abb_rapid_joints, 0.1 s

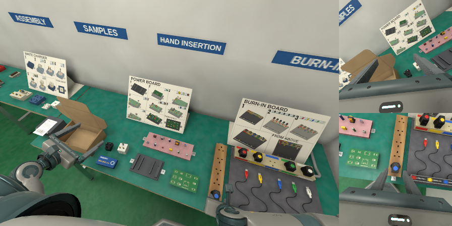R joints 35 36 -103 136 1 -101 -77, 332 -140 92, 46 -3 -89, -6 -100 0, 52. L joints -22 5 51 128 66 -65 113, 404 489 239, 91 -7 -42, -24 -90 -37, 128. Torso joints 944. Base. Camera 128 22 839, 64 18 -75, 27 -96 0
T_ROB_R: MoveAbsJ [35.5,35.9,-102.7,136.1,1.0,-101.0,-76.8], vmax, fine, tool0;
T_ROB_R: g_MoveTo 52.4;
T_ROB_L: MoveAbsJ [-22.3,4.8,51.3,128.0,65.6,-65.0,113.1], vmax, fine, tool0;
T_ROB_L: g_MoveTo 128.0;
Set_torso [944.4];
Set_base [0.0,0.0,0.0];

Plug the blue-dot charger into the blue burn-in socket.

T_ROB_R: MoveAbsJ [34.4,36.0,-103.4,130.6,-0.5,-95.6,-76.4], vmax, fine, tool0;
Set_base [0.0,0.1,0.0];
